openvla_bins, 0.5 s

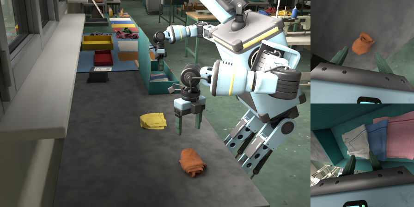R 35 -225 2076, 5 100 -2, -17 3 99, 41. L 123 93 1180, -1 92 39, 83 -21 52, 80. Base. Camera 710, 2 -92 -40

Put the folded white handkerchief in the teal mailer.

130 104 82 172 126 135 94 128 128 128 128 128 128 185 128 128 128
